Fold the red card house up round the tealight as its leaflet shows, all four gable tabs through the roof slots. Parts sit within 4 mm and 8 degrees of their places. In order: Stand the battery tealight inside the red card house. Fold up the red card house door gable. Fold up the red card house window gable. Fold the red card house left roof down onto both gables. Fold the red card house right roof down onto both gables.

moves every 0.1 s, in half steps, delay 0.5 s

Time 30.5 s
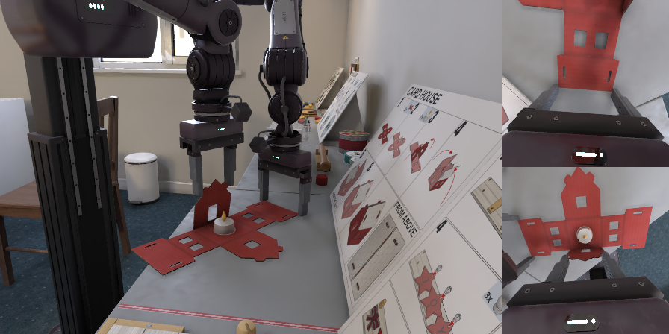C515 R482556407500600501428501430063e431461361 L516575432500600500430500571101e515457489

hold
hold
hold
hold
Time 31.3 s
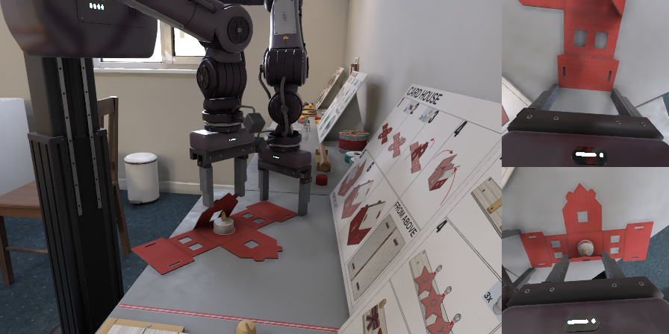C515 R487559402501600500428501430065e431462362 L516575432500600500430500572101e515457489

hold
R508500490500500500497
R521502476
R539506459
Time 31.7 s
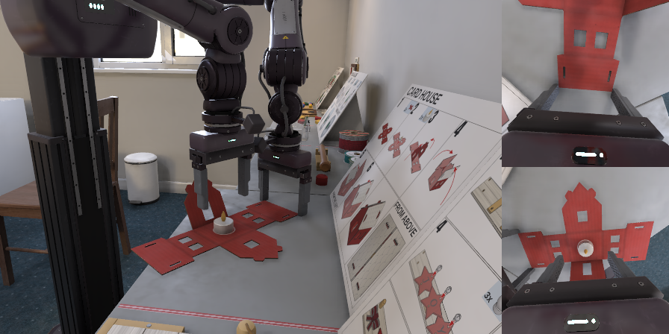C515 R486560403500600500428501430084e431462362 L516575432500600500430500572101e515457489

R553510446498500500500
R559512440e531496534
R557516441
R549528449
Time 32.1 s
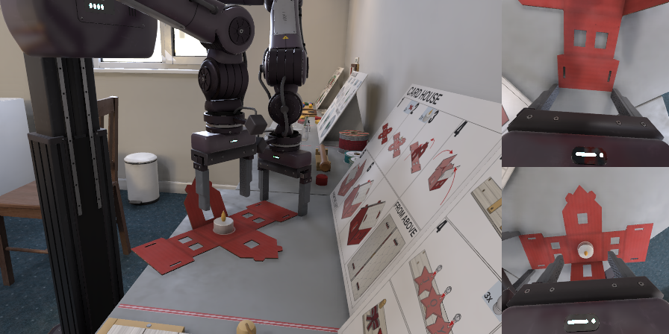C515 R488560401500600501428501430084e432462362 L516575432500600500430500572101e515457489

R534544463
R519548479
R508542490
R500530498
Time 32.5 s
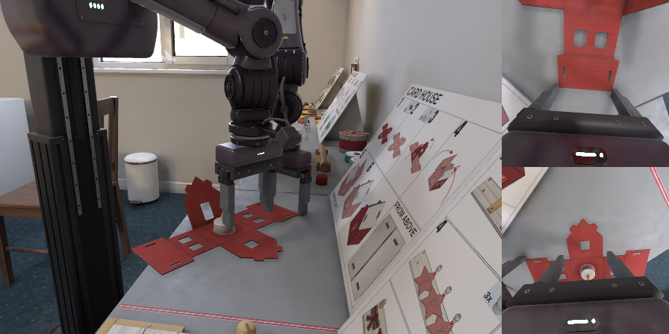C515 R500563389499600500428500430081e436462366 L516575432500600500430500572101e515457489

R496518501
hold
hold
R496504499500500500497
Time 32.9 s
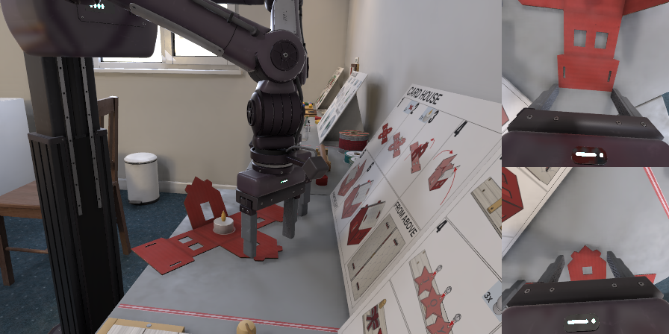C515 R507572382499600500428500430081e441467375 L516575432500600500430500572101e515457489

hold
hold
hold
R496504499500500500497
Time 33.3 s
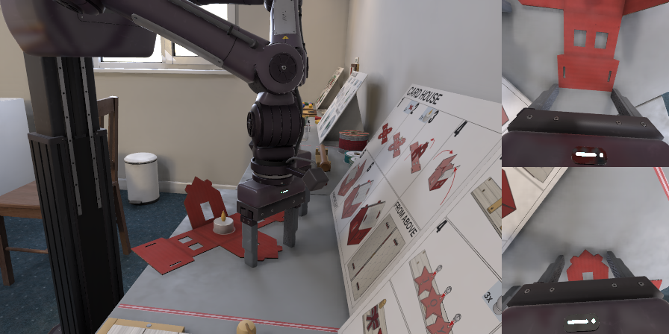C515 R507575382500600500428500430081e442470377 L516575432500600500430500572101e515457488

hold
R496504499500500500497
hold
R496504501498500500497
hold
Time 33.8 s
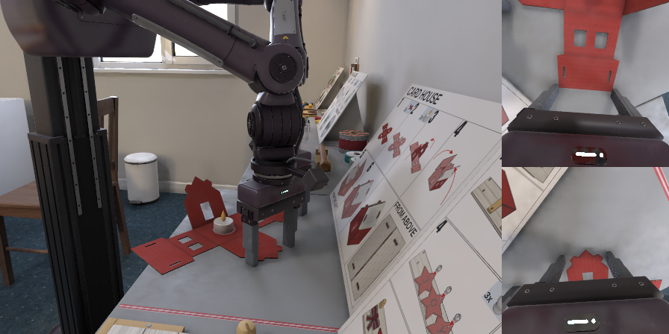C515 R507575382500600500428500430078e442470377 L516575432500600500430500572101e515457489

R496504501500500500497
hold
R496504501500500500497
hold
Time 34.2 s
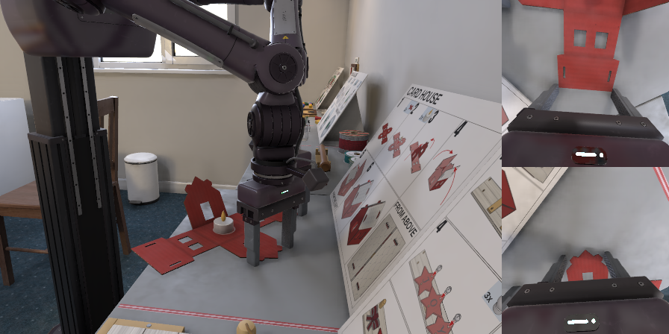C515 R507575382500600500428500430072e442470377 L516575432500600500430500572101e515457489

R496504501500500500497
hold
hold
hold
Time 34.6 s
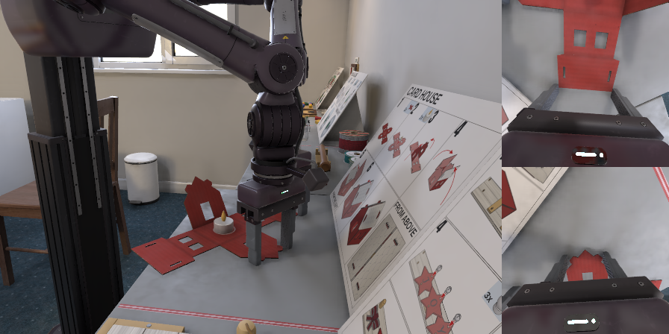C515 R507575382500600500428500430066e442470377 L516575432500600500430500572101e515457489

R496496501
R494486501
R494476501
R493468504
R490464509
R487460514
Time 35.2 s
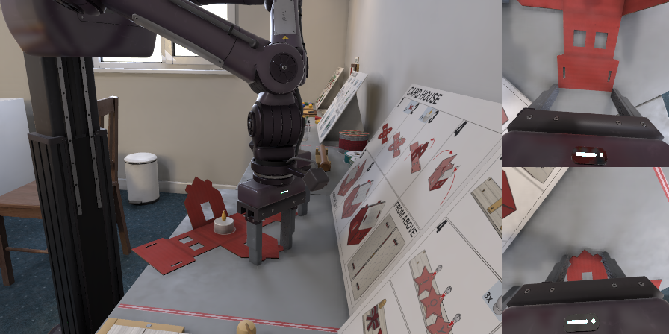C515 R507575382500600500428500430063e442470377 L516575432500600500430500572101e515457489

R482460519
R477460522
R475464525
R472470528
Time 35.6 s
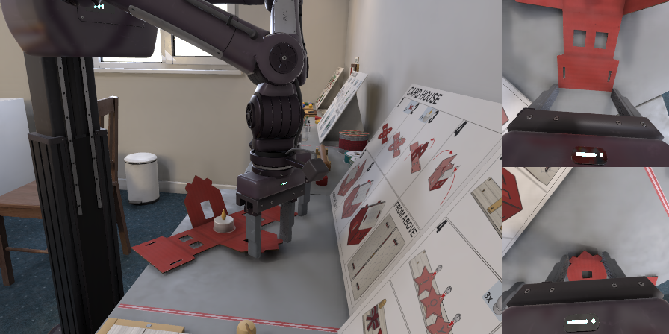C515 R507571382500600500428500430063e441467374 L516575432500600500431500572101e515457489

R469476532
R467482533
R465490535
R465496535
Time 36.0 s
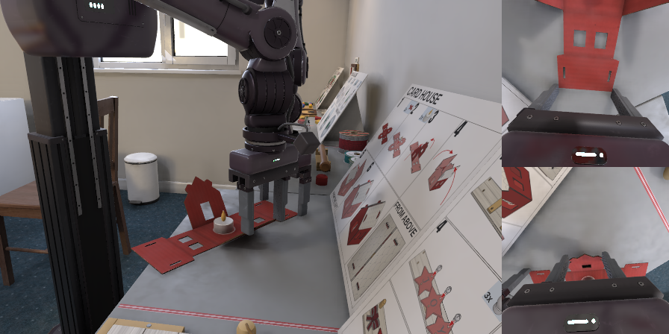C515 R504562385500600499428500430063e438462369 L516575432500600500431500572101e515457489

R465502535
R467508533
R470514530
R473516525
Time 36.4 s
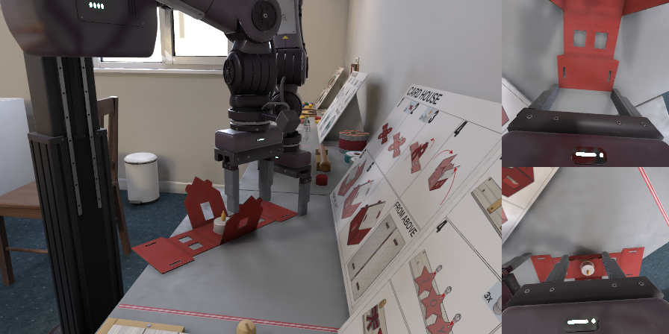C515 R497556392500600499428500430063e435459365 L516575432500600500431500572101e515457489

R480514519
R486512512
R493508506
R496502501500500500521
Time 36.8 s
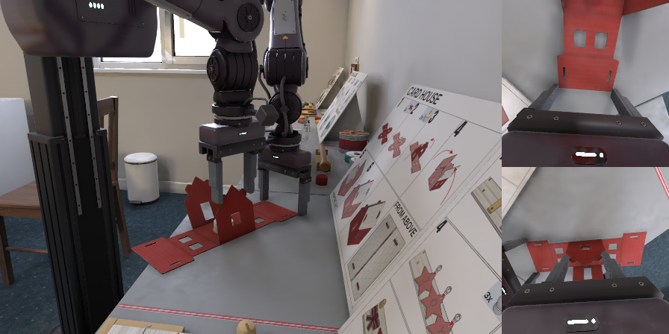C515 R490556399500600500428500430063e433460363 L516575432500600500431500572101e515457489

hold
hold
hold
R498500500
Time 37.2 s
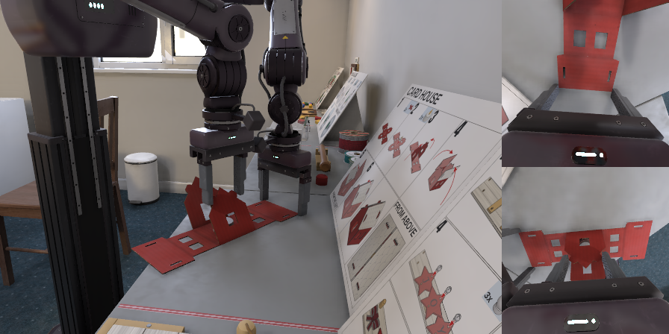C515 R486559403500600500428500430063e432462362 L516575432500600500431500572101e515457489

hold
hold
hold
hold
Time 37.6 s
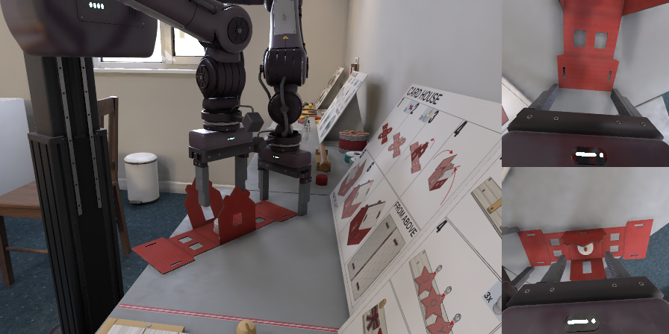C515 R486559404500600500428500430082e432462362 L516575432500600500430500572101e515457489

R498498499500506500500
R495498497502514500500
R490500494506522501500
R488500493508530500500e482504484
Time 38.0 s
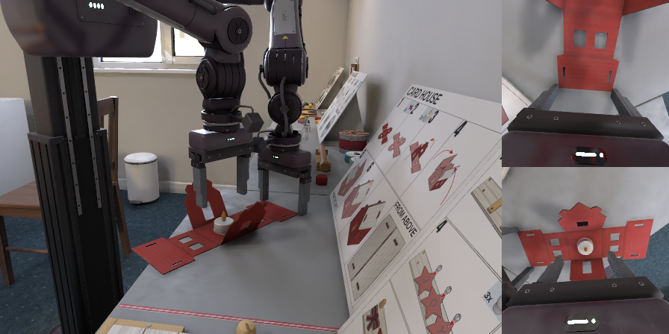C515 R486560404500600500428500430084e432462362 L516575432500600500430500572101e515457489

R489498490510534500500
R489496490510534500500
R488498493510534500500
R488500493508534500500
